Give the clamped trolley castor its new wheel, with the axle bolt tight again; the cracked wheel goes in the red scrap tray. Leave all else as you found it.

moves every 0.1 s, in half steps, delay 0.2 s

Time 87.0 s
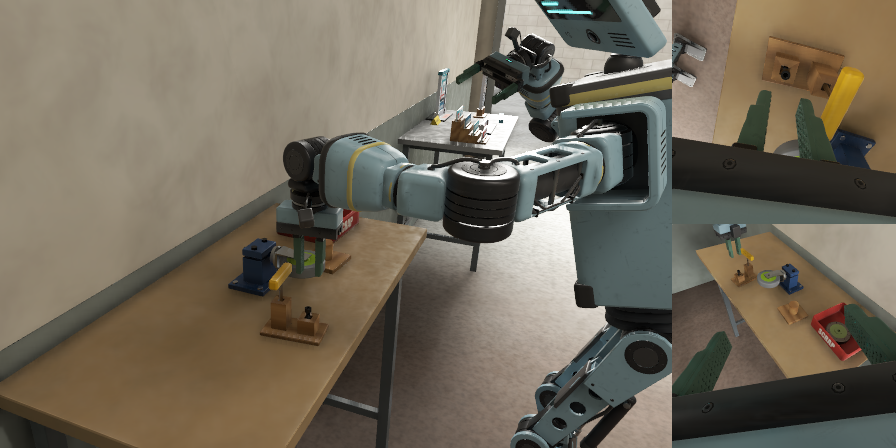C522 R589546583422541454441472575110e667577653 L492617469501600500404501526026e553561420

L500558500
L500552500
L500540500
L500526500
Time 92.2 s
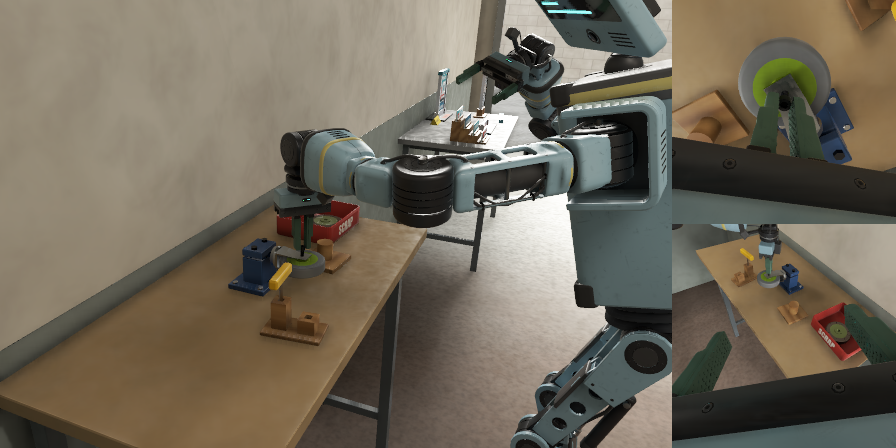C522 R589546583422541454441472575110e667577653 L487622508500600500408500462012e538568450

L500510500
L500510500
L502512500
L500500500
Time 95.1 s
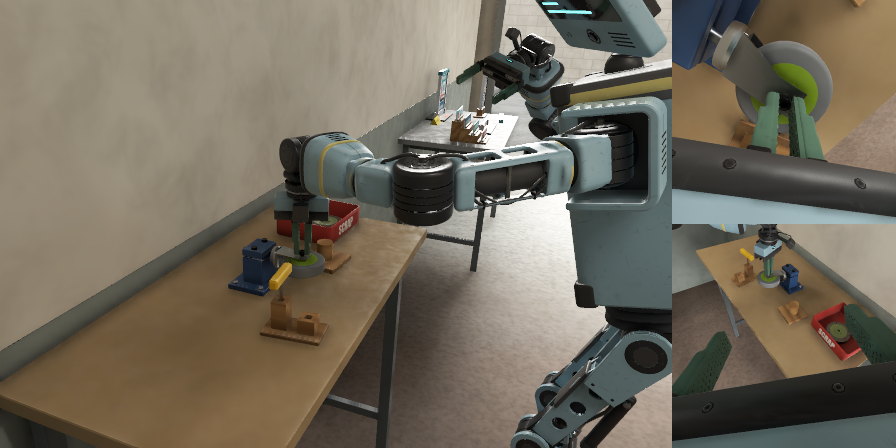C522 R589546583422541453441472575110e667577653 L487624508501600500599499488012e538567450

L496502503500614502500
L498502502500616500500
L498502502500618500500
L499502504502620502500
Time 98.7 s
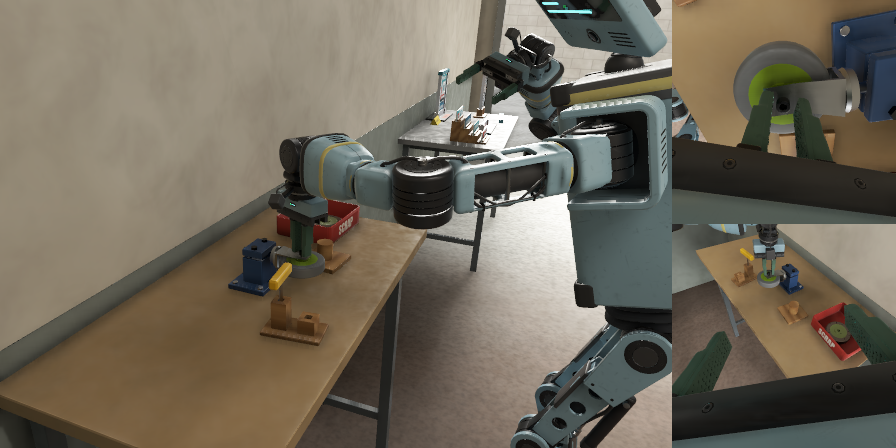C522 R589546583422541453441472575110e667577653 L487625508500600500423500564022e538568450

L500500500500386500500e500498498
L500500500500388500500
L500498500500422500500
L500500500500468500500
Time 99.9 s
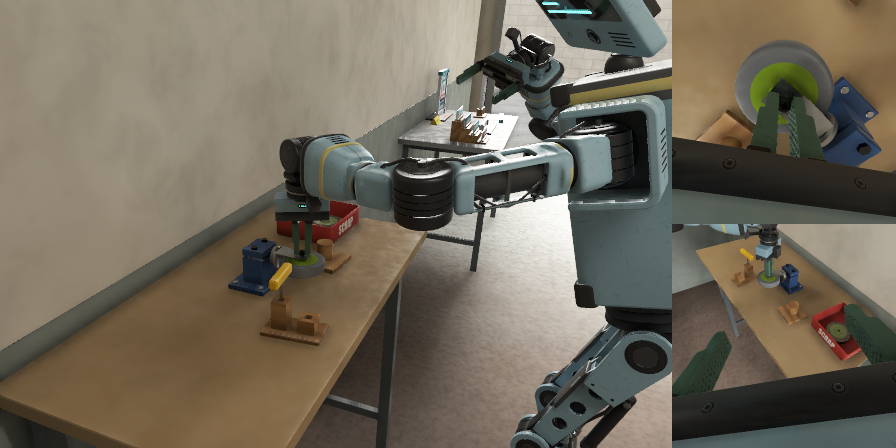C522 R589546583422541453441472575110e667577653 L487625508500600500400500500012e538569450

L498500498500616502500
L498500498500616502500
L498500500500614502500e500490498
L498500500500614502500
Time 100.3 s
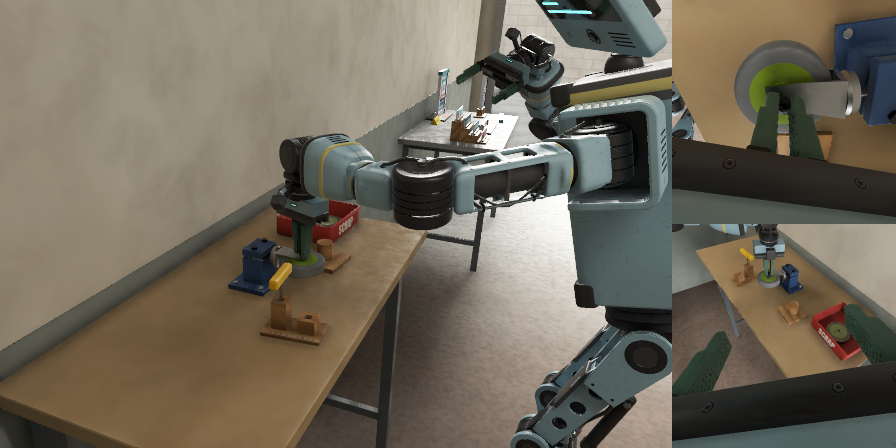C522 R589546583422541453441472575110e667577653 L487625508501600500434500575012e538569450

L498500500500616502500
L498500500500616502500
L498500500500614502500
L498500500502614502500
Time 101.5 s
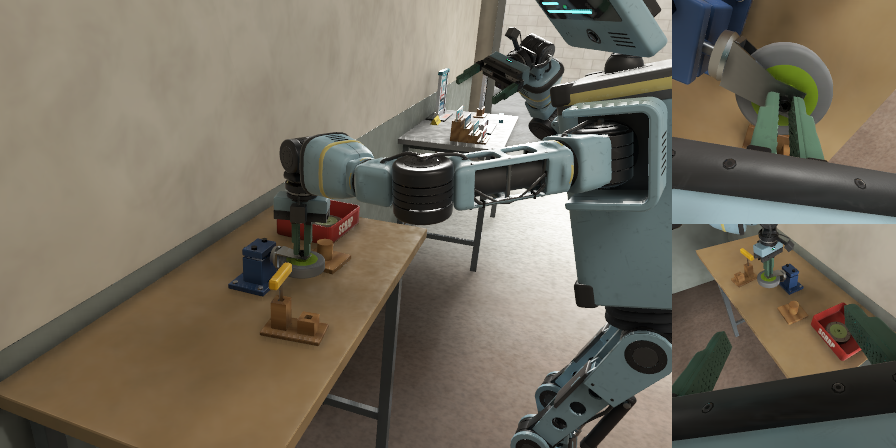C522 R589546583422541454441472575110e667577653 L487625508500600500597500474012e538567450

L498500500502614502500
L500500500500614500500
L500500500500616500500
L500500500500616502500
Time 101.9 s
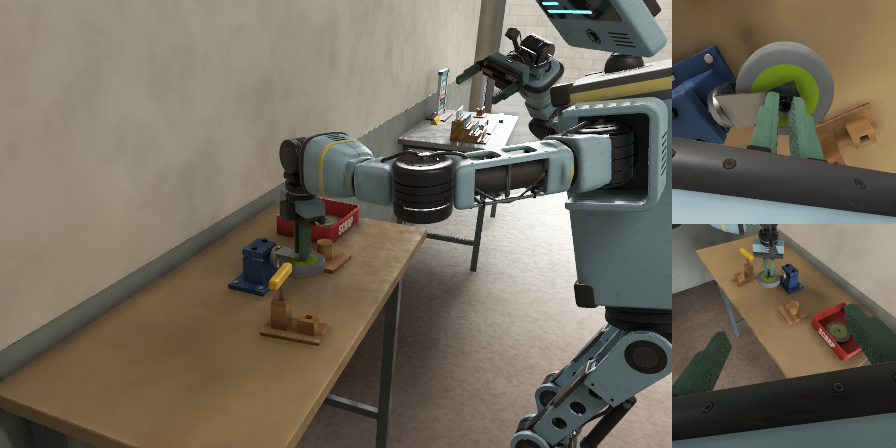C522 R589546583422541453441472575110e667577653 L487625508500600500544500410012e538566450

L500500500500616502500
L500500500500614500500e498492500
L500500500500590500500
L500500500500542500500
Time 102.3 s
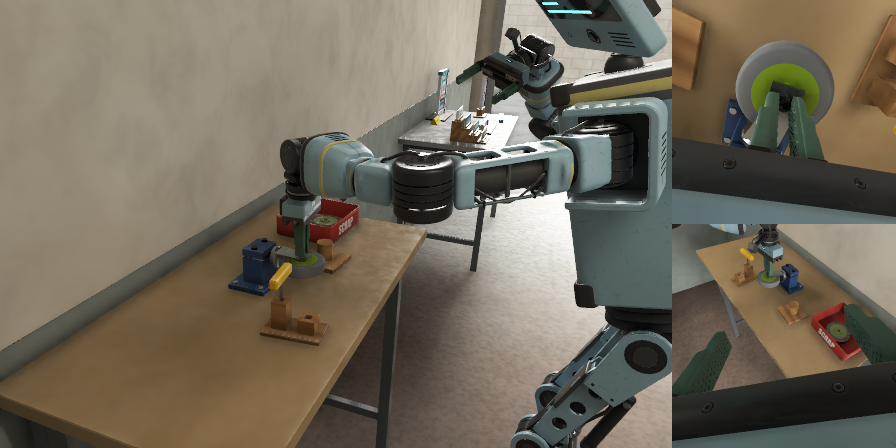C522 R589546583422541454441472575110e667577653 L487625508500600500461500408012e538566450

hold
hold
L500500500500454500510
L500500500500406500500
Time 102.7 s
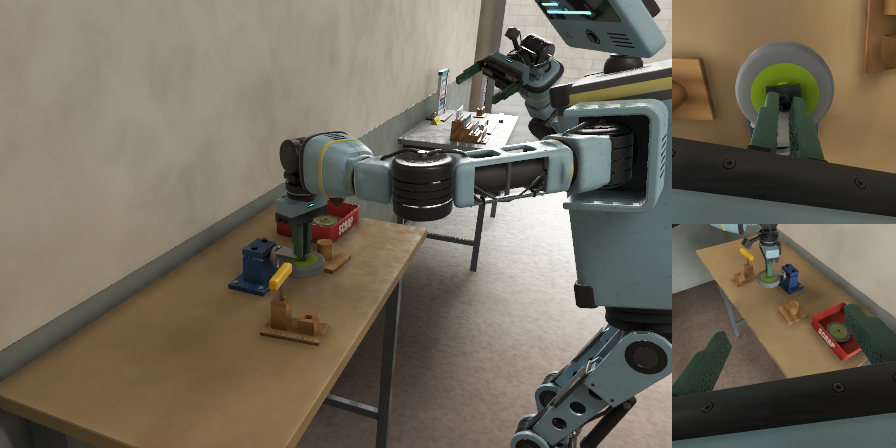C522 R589546583422541454441472575110e667577653 L487625508500600500436500423012e538565450

L500500500500388500500
L500500500500386500500
L500500500500386498500
L500502500500386498500
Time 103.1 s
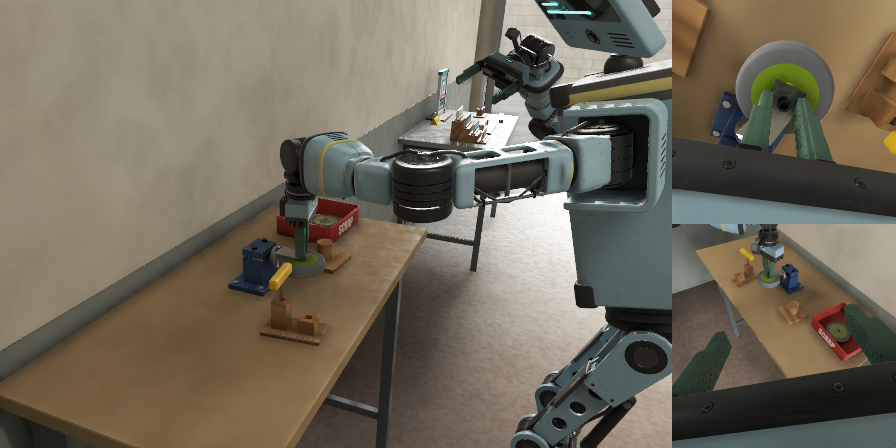C522 R589546583422541453441472575110e667577653 L487625508500600500495500400022e538566450

L500502500500386500500e500496500
L500500500500384500500
L500498500500384500500
L500502500500386500500
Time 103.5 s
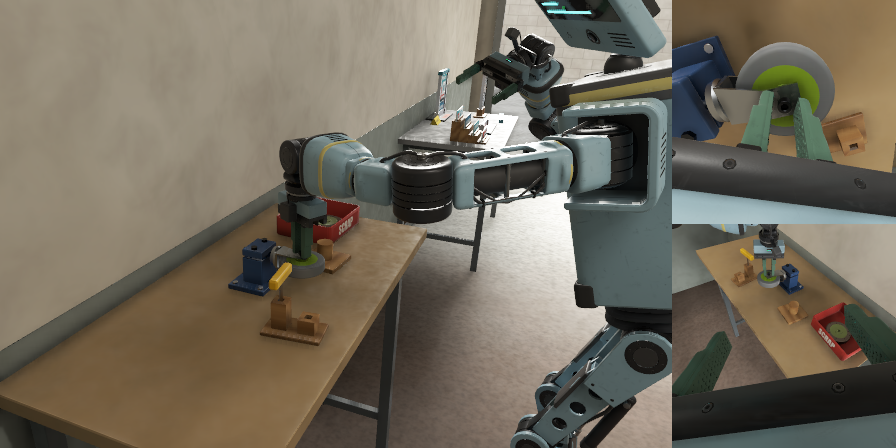C522 R589546583422541453441472575110e667577653 L487625508500600500572500431022e538566450

L500500500500386500500
L500498500500386500500
L500500500500386500500
L500500500500384500500
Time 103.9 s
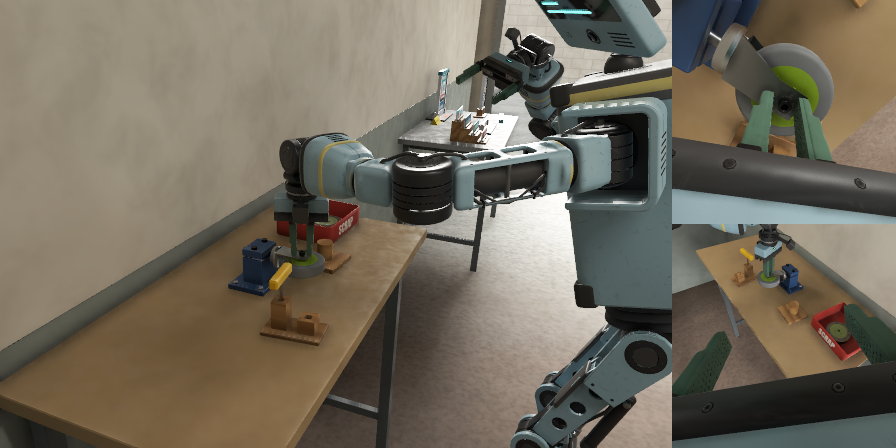C522 R589546583422541453441472575110e667577653 L487625508500600500600500508022e538567450

L500500500500384500500
L500500500500386500500e500496500
L500500500500386500500
L500498500500386500500
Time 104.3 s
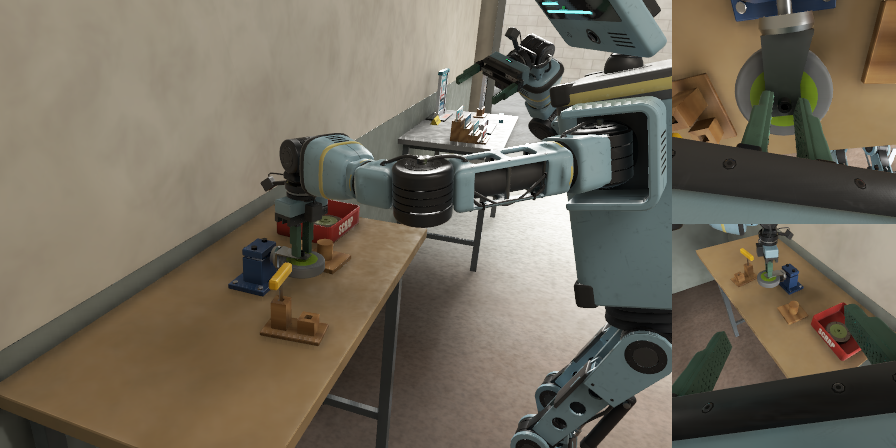C522 R589546583422541454441472575110e667577653 L487625508500600500559500581022e538568450

L500502500500384498500
L500500500500386500500
L500500500500386500500
L500500500500384500500
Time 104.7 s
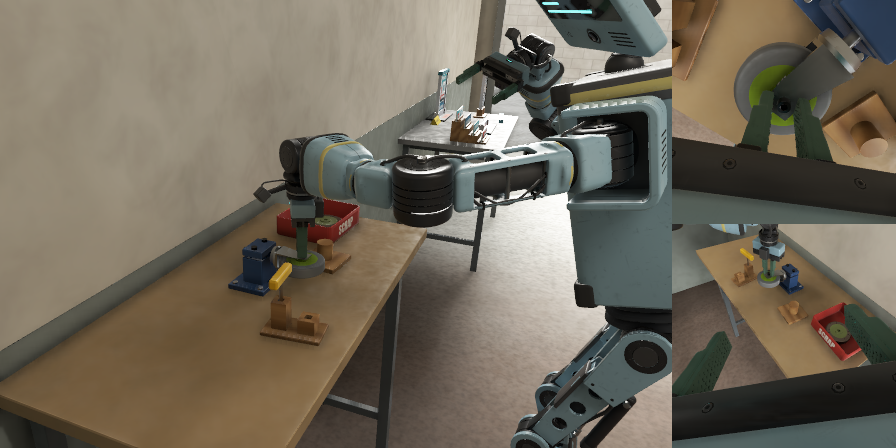C522 R589546583422541453441472575110e667577653 L487625508500600500478500598022e538568450

L500500500500386500500
L500500500500386500500
L500500500500386498500e500498500
L500500500500384498500
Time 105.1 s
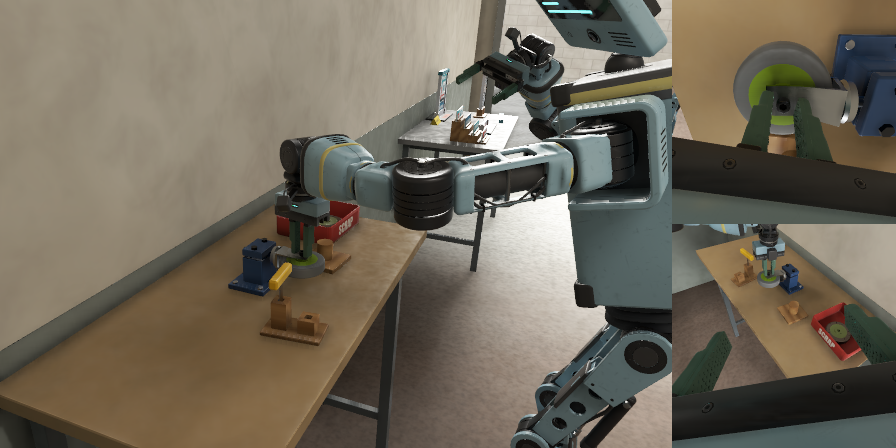C522 R589546583422541454441472575110e667577653 L487625508500600500412500548022e538569450

L500500500500386500500
L500500500500420500500
L500500500500464500500
hold
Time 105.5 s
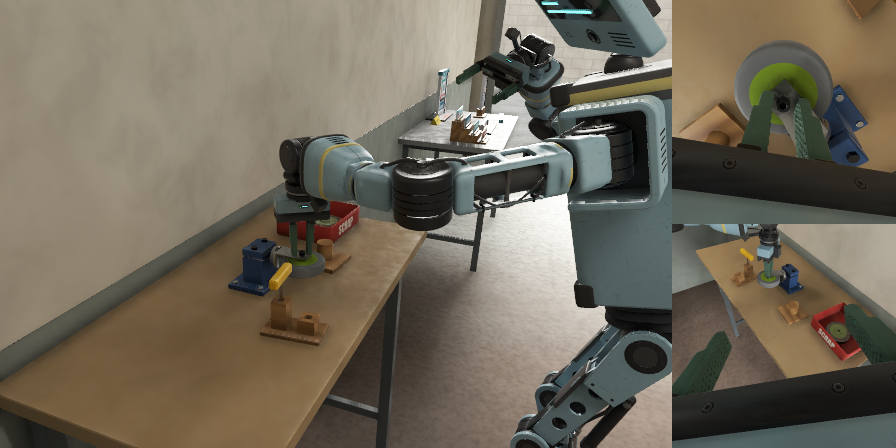C522 R589546583422541454441472575110e667577653 L487625508500600500405500469022e538569450

hold
L500500500500550500478
L500500500500600500500
L500500500500616500500
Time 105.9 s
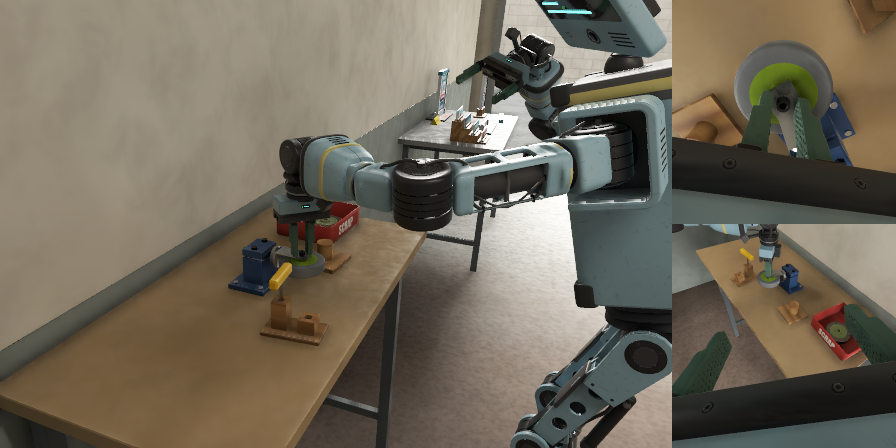C522 R589546583422541453441472575110e667577653 L487625508500600500406500465022e538569450

L498500500500616500500
L498500500500616502500
L498500500502614502500e499490496
L498500498502614500500
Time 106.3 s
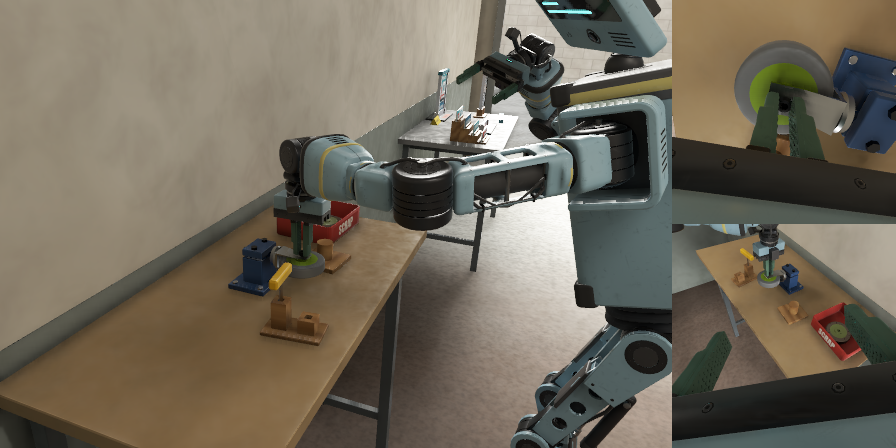C522 R589546583422541453441472575110e667577653 L487625508501600500412501547012e538569451

L498500498500614502500
L498500500500616502500
L498500500500614502500
L498500500500614502500
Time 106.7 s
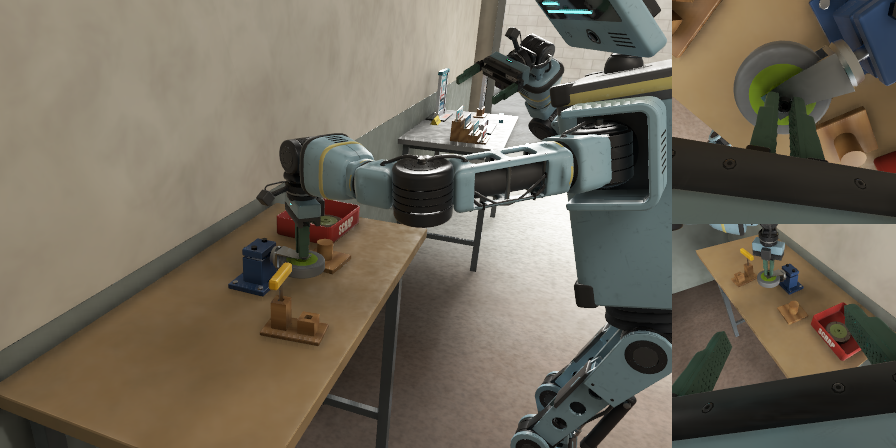C522 R589546583422541453441472575110e667577653 L487625508501600500478500597012e538568450

L498500500500616502500
L498500500500614502500
L498500500500614500500
L498500500500616500500
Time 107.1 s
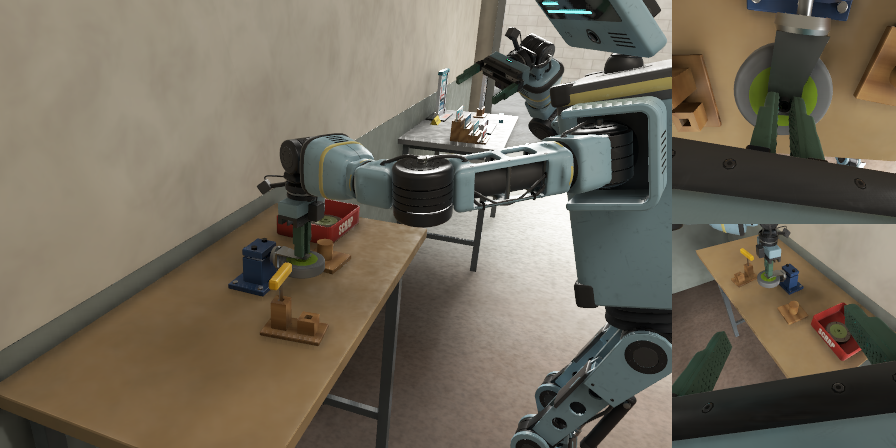C522 R589546583422541453441472575110e667577653 L487625508500600500558500581012e538568450

L498500500502616502500e500492498
L498500500502614502500
L498500500500614500500
L498500500500614500500
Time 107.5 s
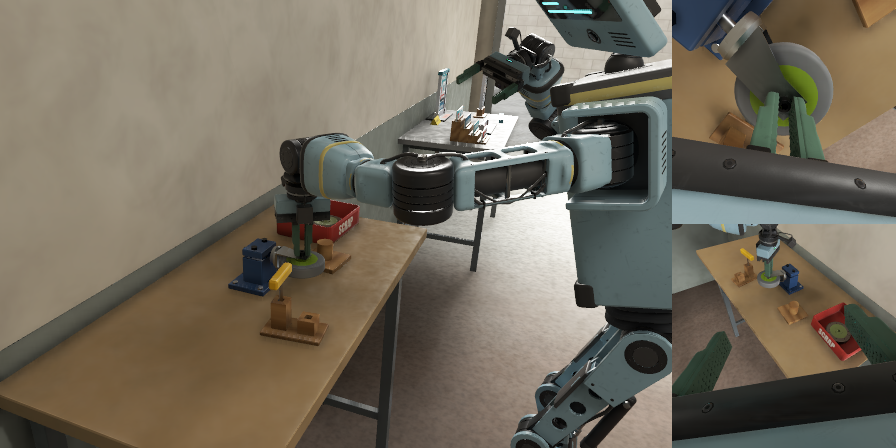C522 R589546583422541453441472575110e667577653 L487625508500600500600500510012e538567450

L498500500500614502500
L498500500500616502500
L498500500500616502500
L500500500500614502500
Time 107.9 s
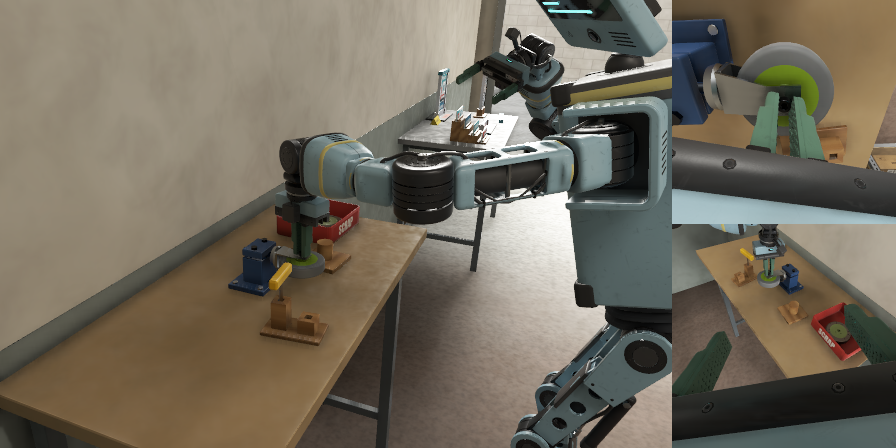C522 R589546583422541453441472575110e668577653 L487625508501600500580500440012e538567450

L500500500500614502500
L500500500500614500500e498492500
L500500500500616500500
L500500500500610500500
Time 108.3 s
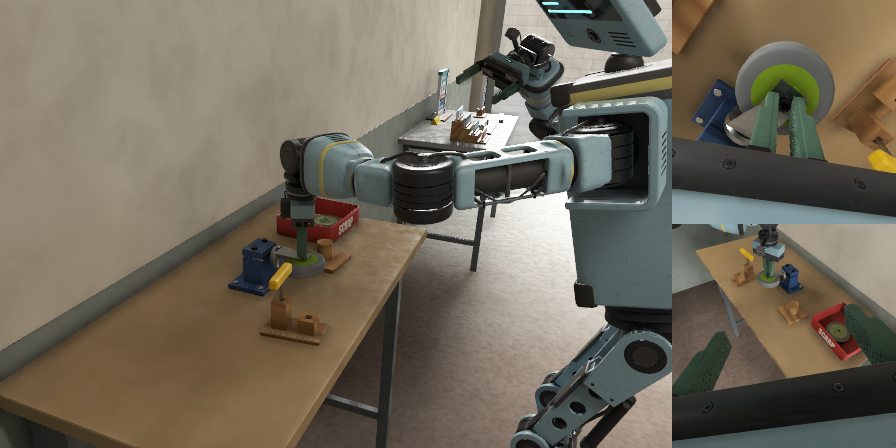C522 R589546583422541454441472575110e668577653 L487625508500600500496500400012e538566450

L500500500500576500500
L500500500500532500500
hold
hold
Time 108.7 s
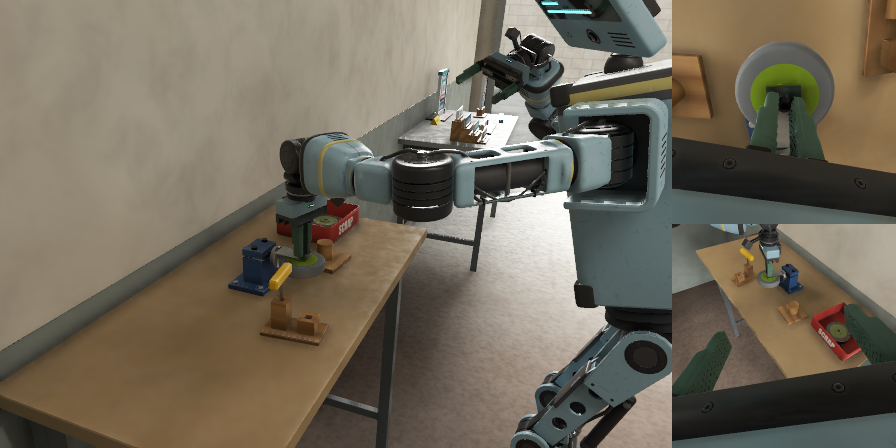C522 R589546583422541454441472575110e667577653 L487625508500600500436500423012e538566450

L500500500500452500510
L500500500500404500500
L500500500500386500500
L500500500500386500500
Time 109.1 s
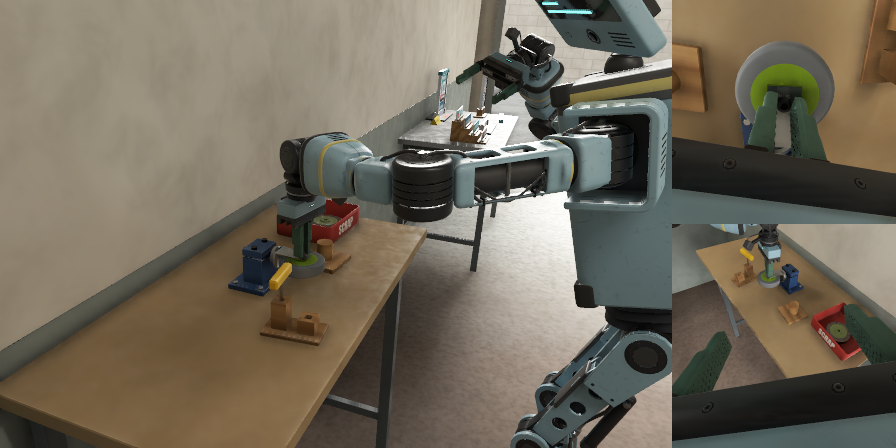C522 R589546583422541453441472575110e667577653 L487625508500600500455500411021e538566450

L500502500500386500500
L500500500500384498500e500496500
L500500500500384498500
L498498500500384500500
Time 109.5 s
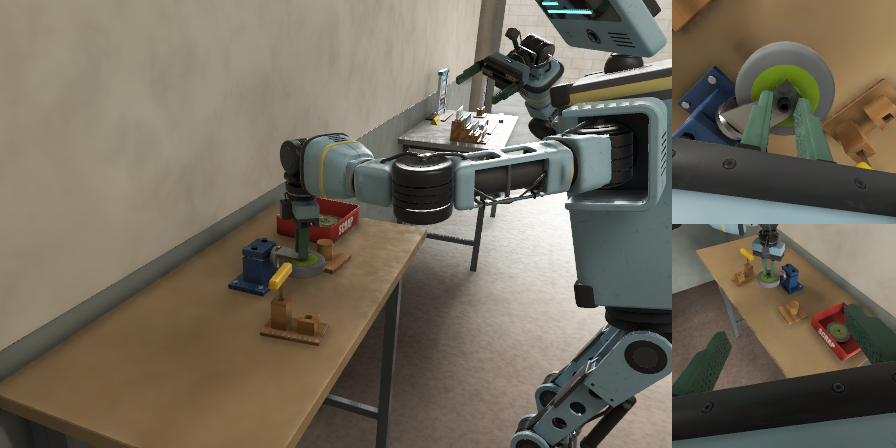C522 R589546583422541453441472575110e667577653 L487625508500600500527500404022e538567450

L500500500500386500500
L500500500500386500500
L500502500500386500500
L500500500500384500500
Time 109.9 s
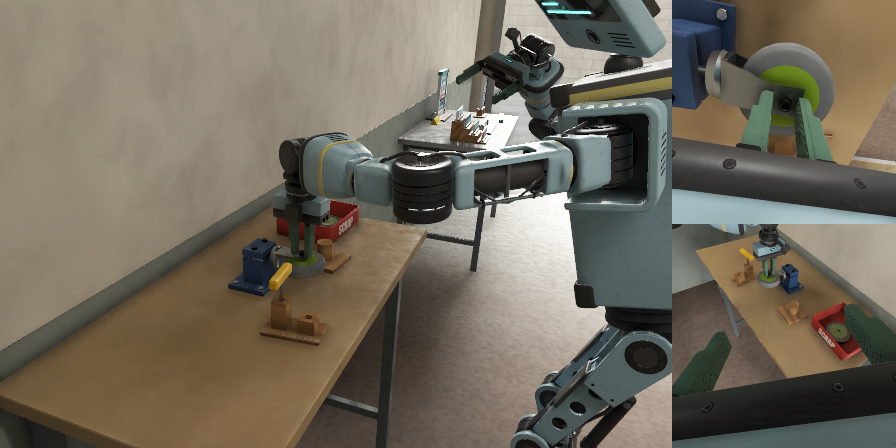C522 R589546583422541454441472575110e667577653 L487625508500600500590500457022e538566450

L500500500500386500500
L500500500500386500500
L500500500500386500500e500496500
L500500500500386500500
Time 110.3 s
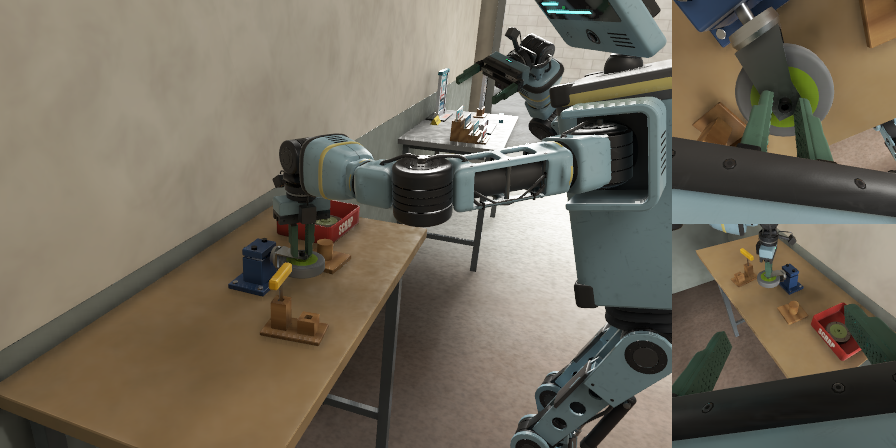C522 R589546583422541453441472575110e667577653 L487625508500600500587500549022e538567450

L500498500500386500500
L502502500500386498500
L500500500500386500500
L500500500500384500500
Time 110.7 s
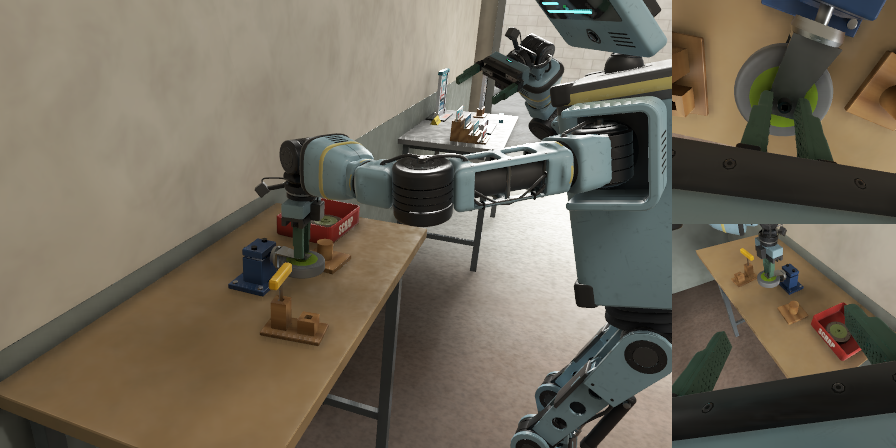C522 R589546583422541453441472575110e667577653 L487625508500600500520500598022e538567450

L500500500500384500500
L500500500500386500500
L500500500500386498500e500498500
L500500500500384498500
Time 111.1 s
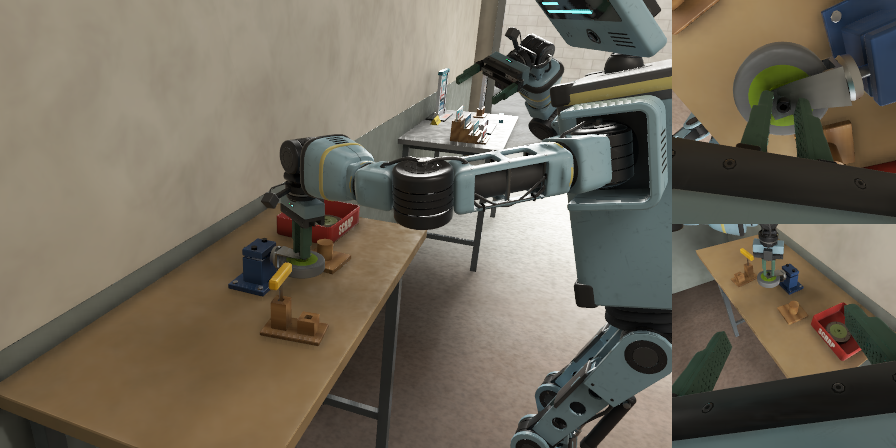C522 R589546583422541453441472575110e667577653 L487625508500600500440500580022e538569450

L500500500500386500500
L500500500500386500500
L500500500500386500500
L500500500500418500500
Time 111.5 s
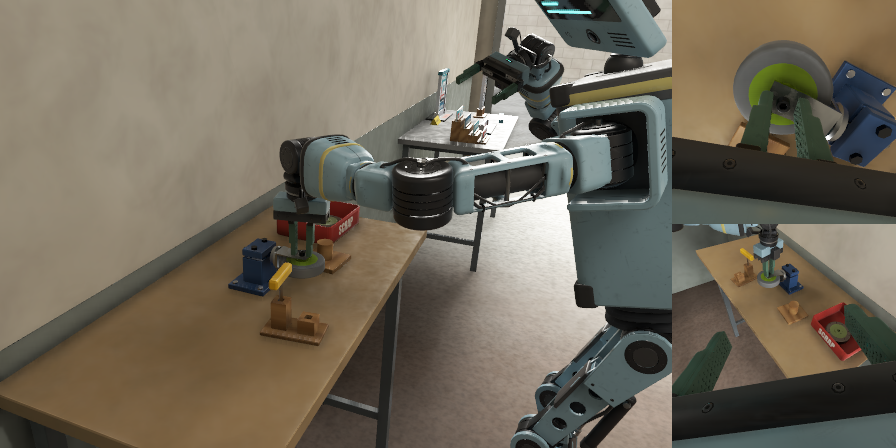C522 R589546583422541454441472575110e667577653 L487625508500600500402500518022e538569450

L500500500500466500500
hold
hold
L500500500500548500478
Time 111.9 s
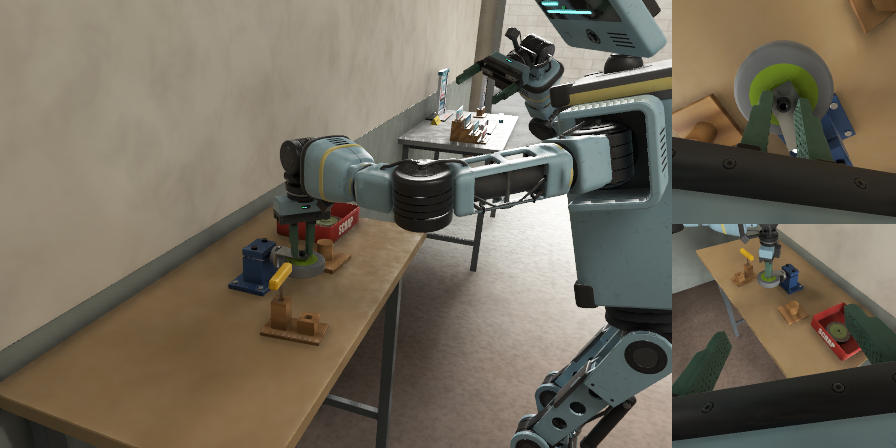C522 R589546583422541454441472575110e667577653 L487625508500600500408500461022e538570450

L500500500500594500500
L500500500500612500500
L498500500500614500500e498490500
L498500500500616500500
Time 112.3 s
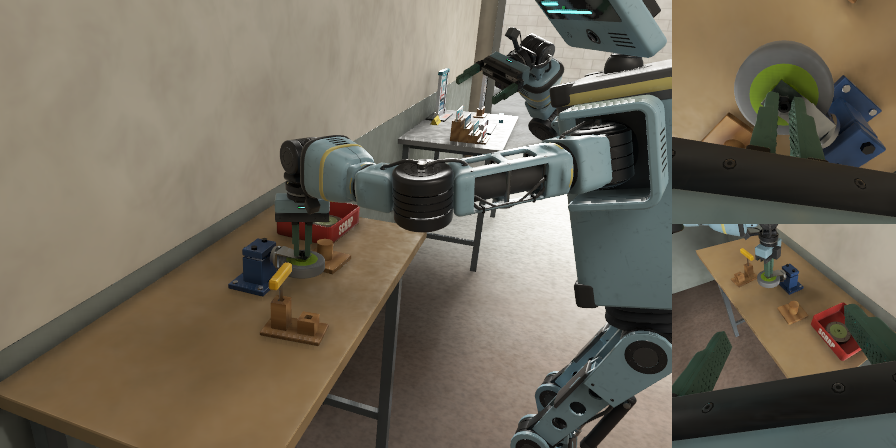C522 R589546583422541453441472575110e667577653 L487625508500600500400500504012e538570450

L498500500500616502500
L498500500500614502500
L498500500500614502500
L498500500500616502500
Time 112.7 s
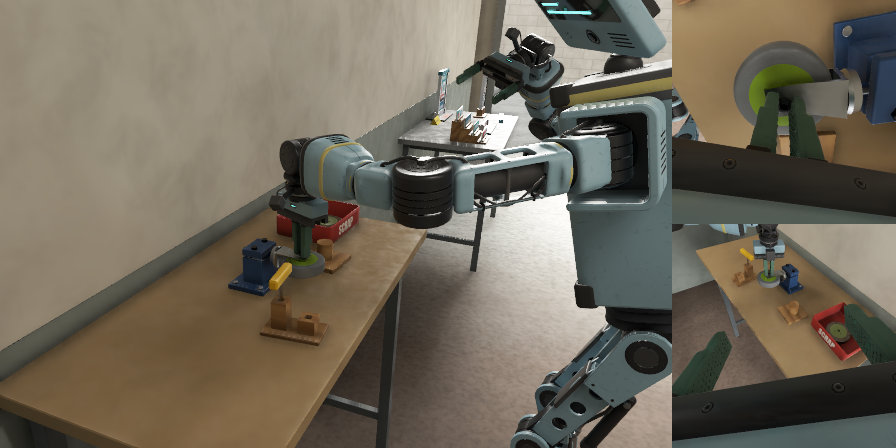C522 R589546583422541454441472575110e667577653 L487625508500600500437500578012e538568450

L498500500500616500500
L498500500500614500500
L498500500502614502500
L498500500502614502500e501492496
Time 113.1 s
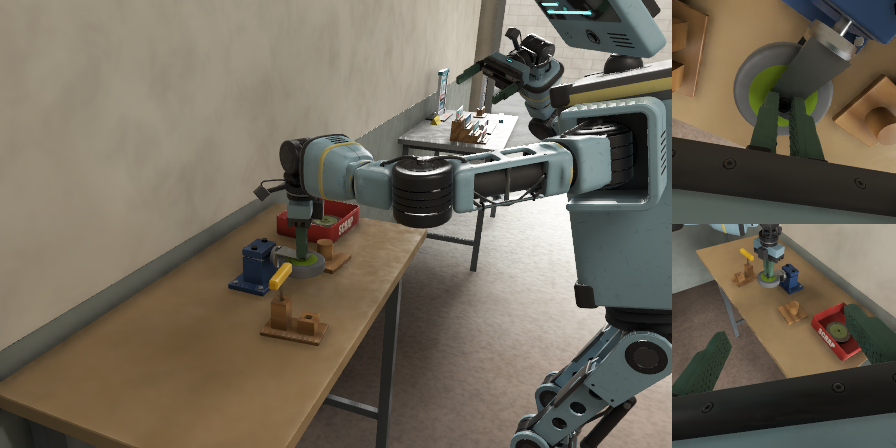C522 R589546583422541454441472575110e667577653 L487625508501600500518500598012e538568450

L498500500500614502500
L498500500500614500500
L498500500500616500500
L498500500500616502500
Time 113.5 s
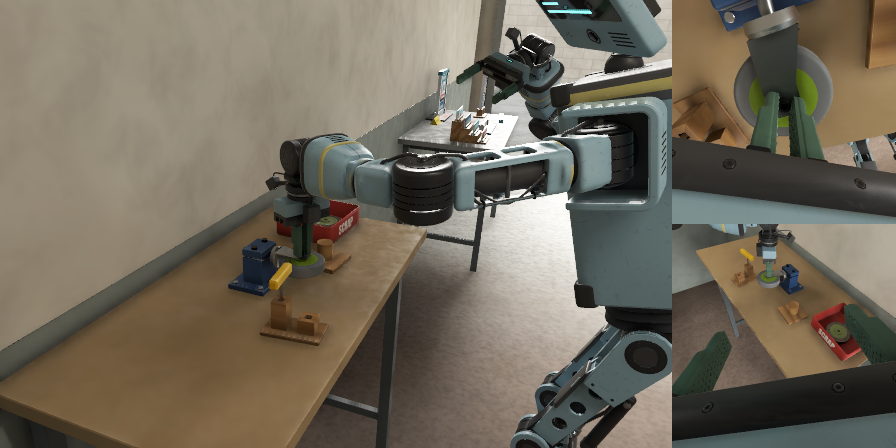C522 R589546583422541453441472575110e667577653 L487626508500600500585500552012e538567450

L498500500500616502500
L498500500500614502500
L498500500500614500500
L498500500500616500500
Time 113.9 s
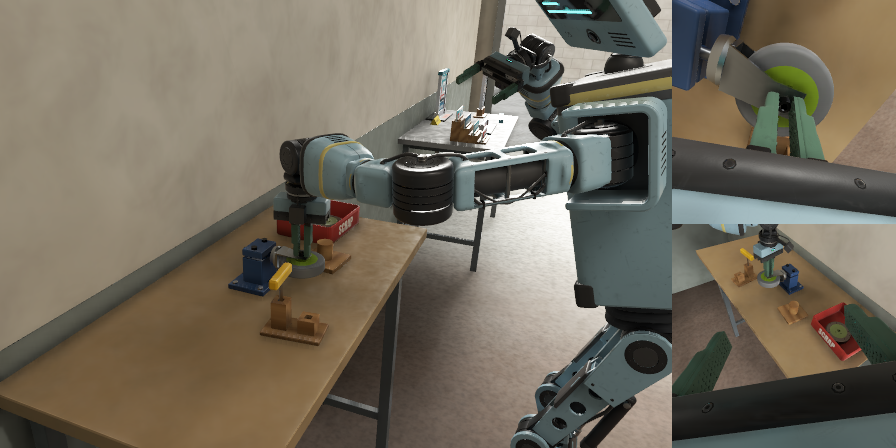C522 R589546583422541453441472575110e667577653 L487626508500600500595500469012e538567450

L498500500500614502500e500492498
L498500500500614502500
L498500500500614500500
L498500500500616500500
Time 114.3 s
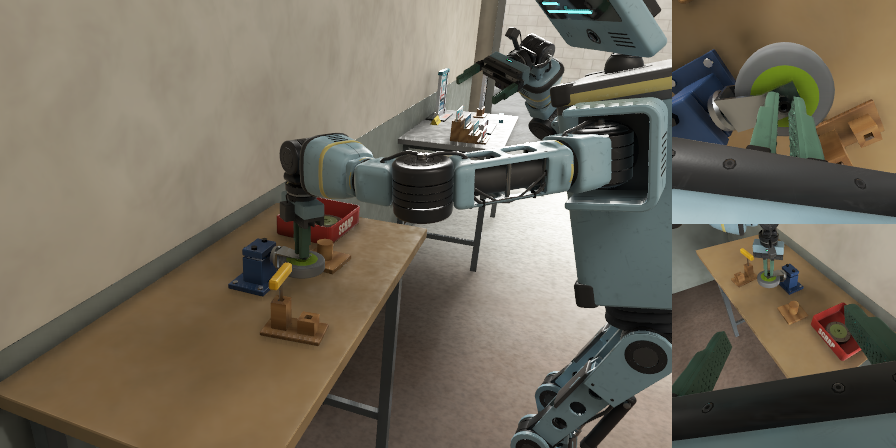C522 R589546583422541454441472575110e667577653 L487626508500600500540500408012e538566450

L498500500502616502500
L498500500502614502500
L498500500500580500500
L498500500500534500500
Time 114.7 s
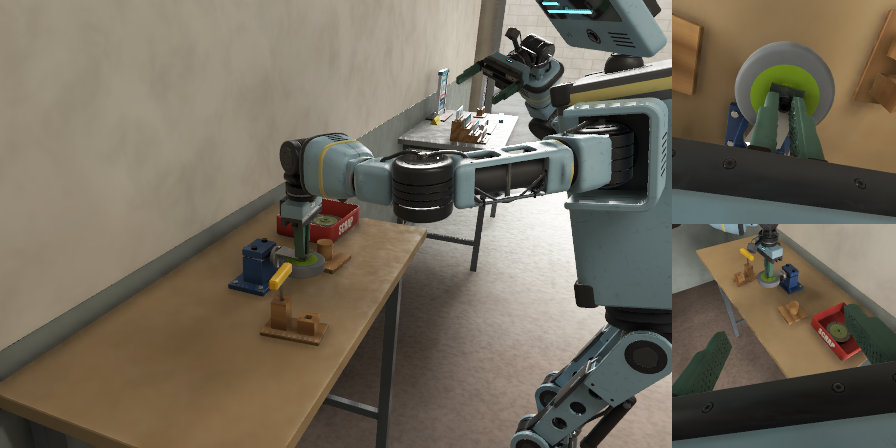C522 R589546583422541453441472575110e667577653 L487626508500600500457500410012e538566450

L498500500500508500500
hold
L498500500500500500534
hold
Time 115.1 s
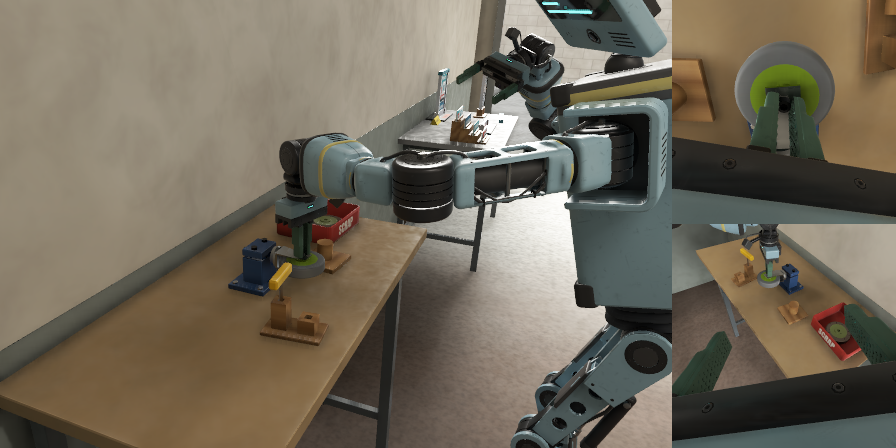C522 R589546583422541454441472575110e667577653 L487626508501600500435500424012e538566450

hold
hold
hold
hold
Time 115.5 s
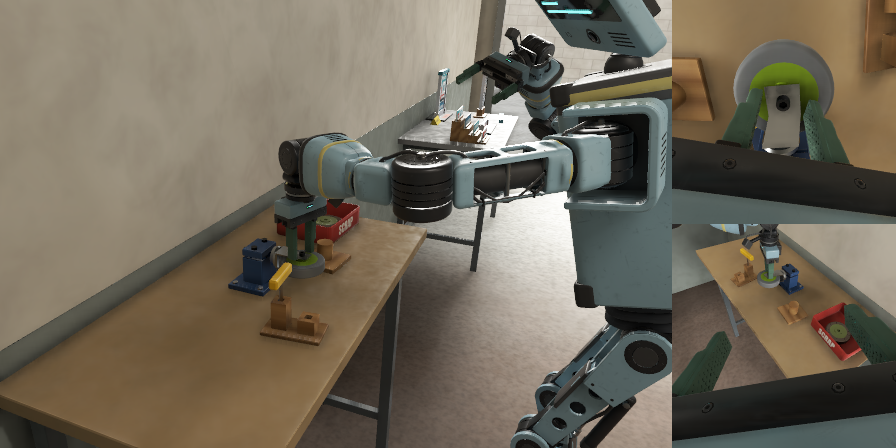C522 R589546583422541454441472575110e667577653 L486626508501600500435500424046e538566450

L502500500
L502480498500496500500
L499452494500490500500
L494438477500462500500
L490446453500424500500
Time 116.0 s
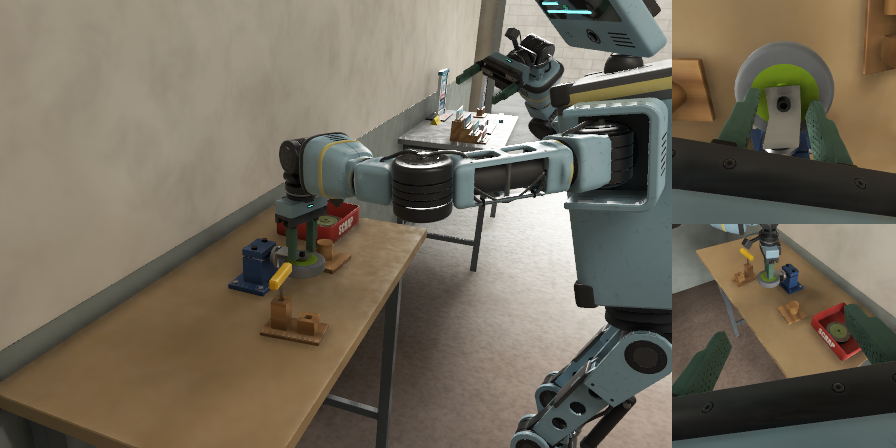C522 R589546583422541453441472575110e667577653 L487624508501600500436500423046e538566450

L486468437500402500500e512482462
L483486434500394500500e514488461
L485500434500392500500e513496466
L486502435500392498500e515498467
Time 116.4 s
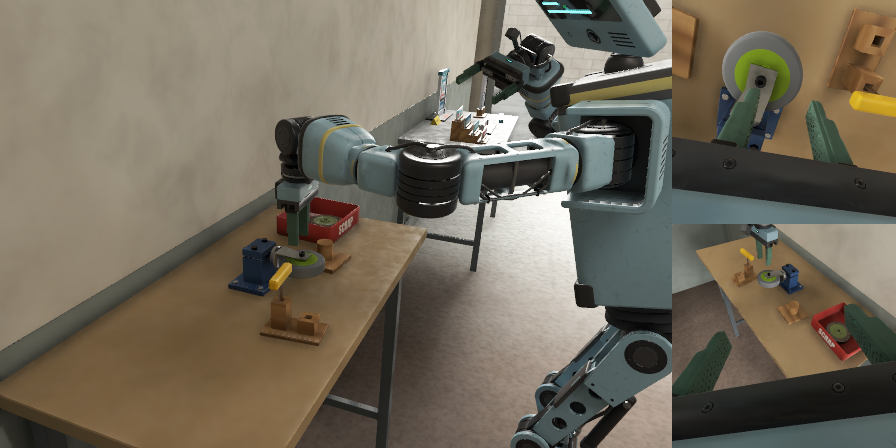C522 R589546583422541453441472575110e667577653 L485613499500600500478500402046e539561444

L486502435500394500500
L485502434500392500500
L486502435500394500500
L486502439500400498500
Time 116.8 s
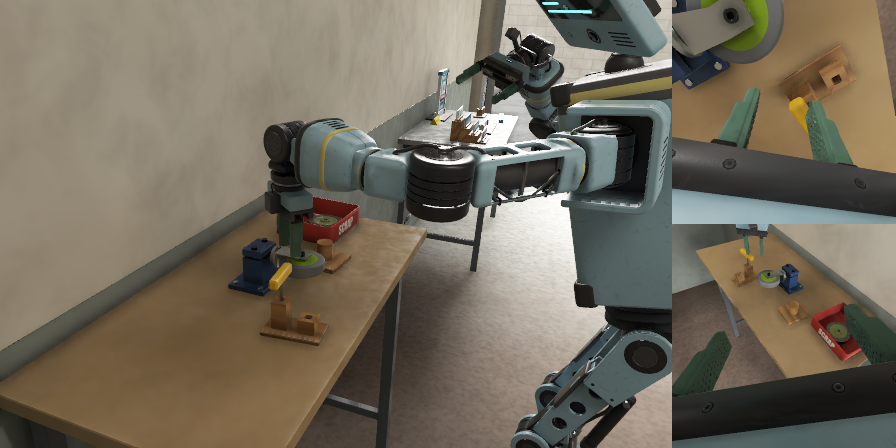C522 R589546583422541453441472575110e667577653 L482613485500600500555500417046e542561437

L491502459500432500500
L495500483500470500500
L500500498
hold
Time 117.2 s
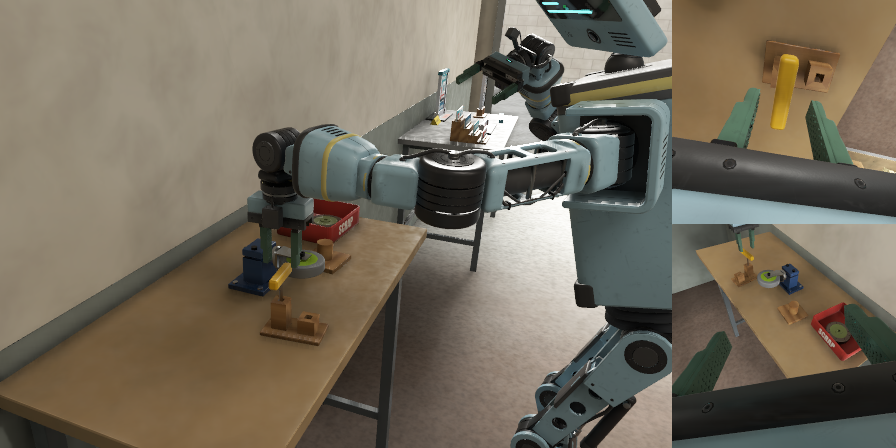C522 R589546583422541454441472575110e667577653 L479614473500600500596500471046e545561432

hold
hold
L499516494500502500500
L498532490
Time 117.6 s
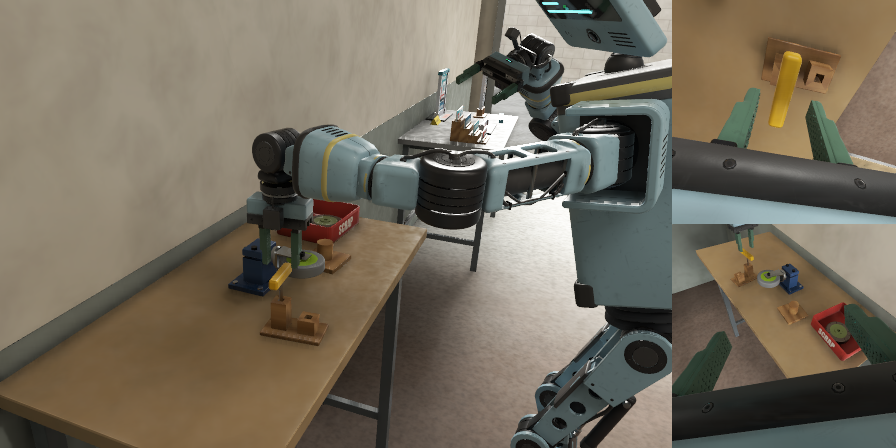C522 R589546583422541453441472575110e667577653 L479614472500600500596500474046e545561432

L499550492
L498558498
L500560500
L500554500
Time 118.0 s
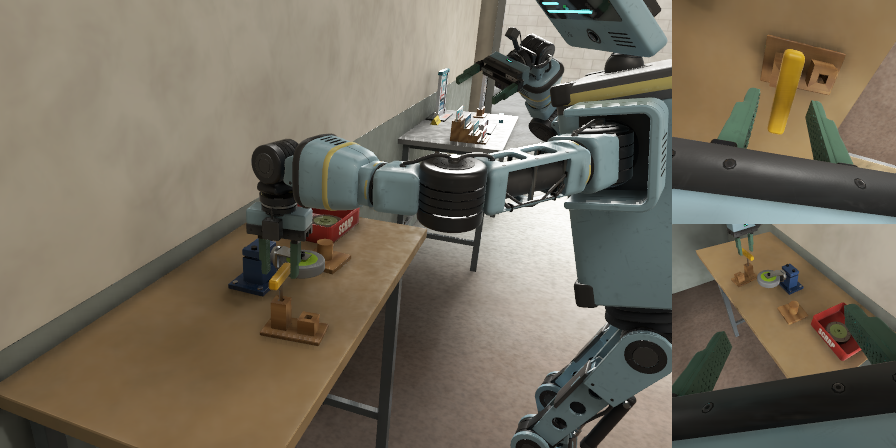C522 R589546583422541453441472575110e667577653 L479620471501600500596500473046e545563432

L500540500
L500526500
L500512500
hold
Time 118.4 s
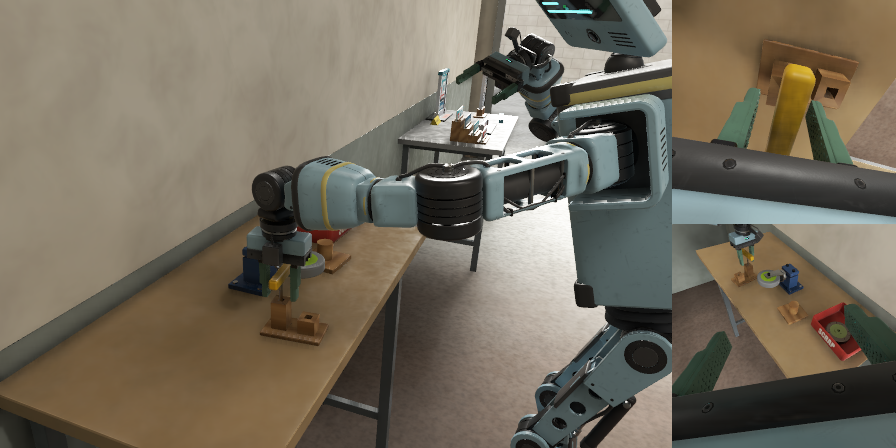C522 R589546583422541454441472575110e667577653 L479631471501600500596499473046e545566433

hold
L500498502500500502460
L500500500500500502460
L500500500500500500462
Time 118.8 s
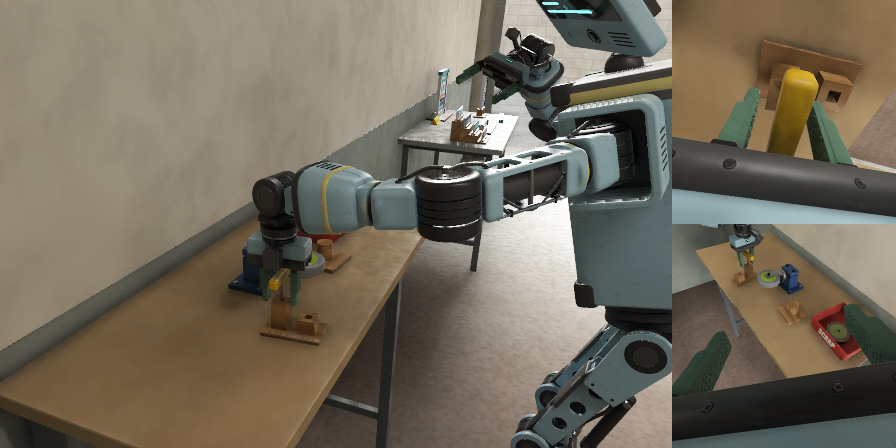C522 R589546583422541454441472575110e667577653 L479633471501600500596499473046e545567433

hold
hold
hold
L500496500500494500500
